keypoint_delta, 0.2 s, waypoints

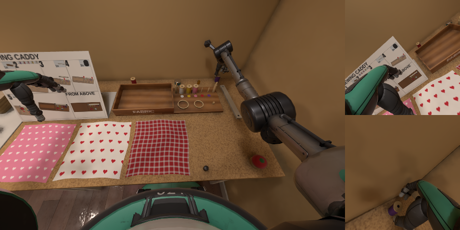R 292 431 614, 0 99 14, 79 -8 60, 45, tips 14 16 125, 24 77 126, 6 77 125, -10 40 66, -22 39 59. L -383 278 241, -1 100 0, 4 0 -100, 96, tips 15 12 123, 21 -106 124, 4 -106 125, -13 -107 122, -28 -104 102. Base. Camera 1298, 0 82 57, 100 0 0

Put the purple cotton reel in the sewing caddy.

R501505500t500500500r500500500l500500500 B500500500
